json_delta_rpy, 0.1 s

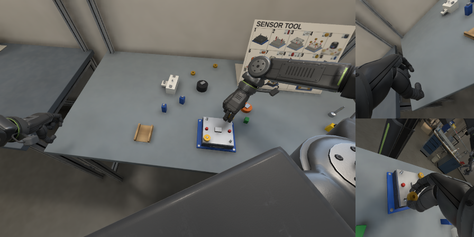R 336 -352 84, 0 0 -100, -34 94 0, 19, tips 13 23 104, 20 54 106, 5 55 105, -9 35 47, -18 35 43. L 492 256 132, 0 0 -100, -92 40 0, 20, tips 14 -17 90, 14 -62 92, 5 -36 62, -9 -34 55, -18 -32 50. Base. Head -23 57. Camera 117 -28 583, 50 -21 -84, -39 -92 0

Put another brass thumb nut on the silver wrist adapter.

{"right": {"grip": 0.06}, "left": {"grip": 0.25}}
